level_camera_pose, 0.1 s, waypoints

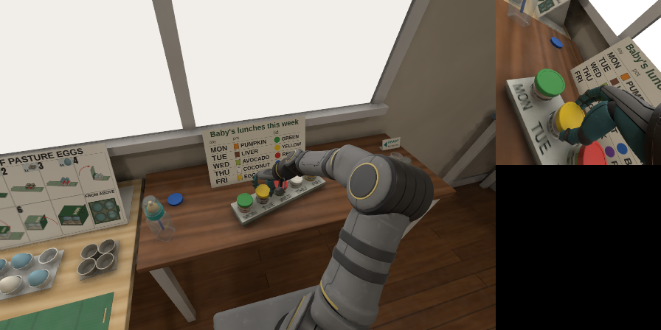R 59 619 524, 0 100 0, -77 0 64, 50, tips 14 9 105, 20 72 105, 6 72 105. Base. Camera 698, 0 69 73, 100 0 0
R515655381500600500423500564050t500500500i500500500m500500500 B500500500

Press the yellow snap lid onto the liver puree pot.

R515656381501600500422500563035t504544484i498474495m500478494 B500501500
